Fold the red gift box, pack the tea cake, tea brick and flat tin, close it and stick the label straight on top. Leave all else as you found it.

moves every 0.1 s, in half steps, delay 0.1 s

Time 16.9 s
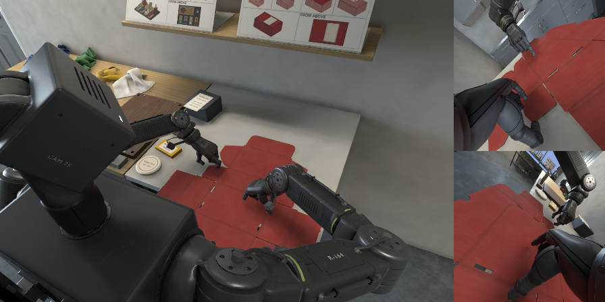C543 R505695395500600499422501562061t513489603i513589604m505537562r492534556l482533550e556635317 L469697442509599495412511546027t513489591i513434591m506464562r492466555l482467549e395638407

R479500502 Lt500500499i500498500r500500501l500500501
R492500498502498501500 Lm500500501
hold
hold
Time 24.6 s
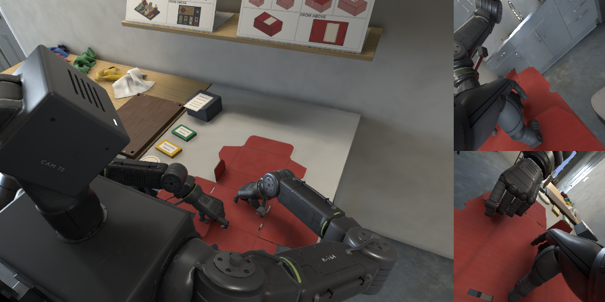C543 R501699395500600502420499560062t512488603i513589604m505537562r492534556l482533550e554638318 L475699380512599494410513542028t513488591i513432591m505464562r492466556l482467550e378646399

hold
Rt508520504 L485482509
L470452517
L454426527
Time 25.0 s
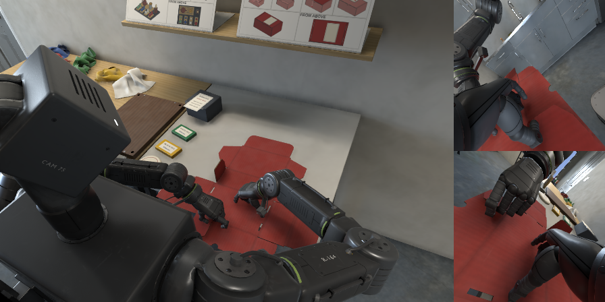C543 R501699395500600501420499560062t512488603i513589604m505537562r492534556l482533550e554638319 L474697381512599494410513543029t512489591i513432591m505464562r492466556l482467550e376645399

Rt508521504 L448412531t501501500
L440412534
L432420537498498499500t500499500
Rt508520504 L417448546498486495500
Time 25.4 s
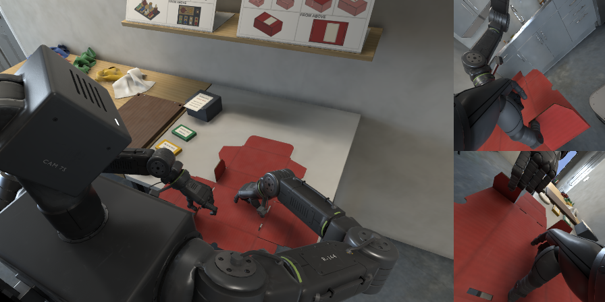C543 R501699395500600501420499560062t512488603i513589604m505537562r492534556l482533550e554638318 L467686385513599494411514542029t513490591i513432591m505464562r492466556l482467550e369638400

L405480553497472488500
Rt508519504 L394506559495460482500
Rt508518504i499486503 L390522562495454478500
L392536563495452478500
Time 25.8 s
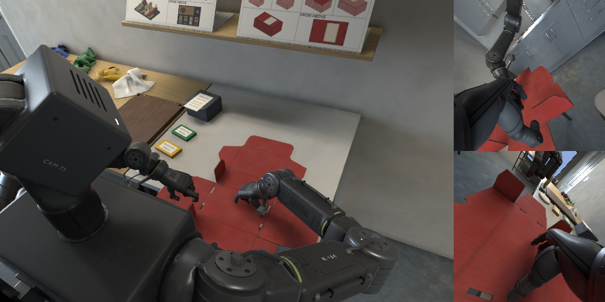C543 R501699395500600501420499560062t512488603i513589604m505537562r492534556l482533550e554638318 L451682394522597495406522526028t513489591i513432591m505464562r492466556l482467550e350627392

Rt508517504 L398548563497452479500
Rt508517504 L405562564497452479500
Rt508516504 L413574565498452481500
L434586558500458487500
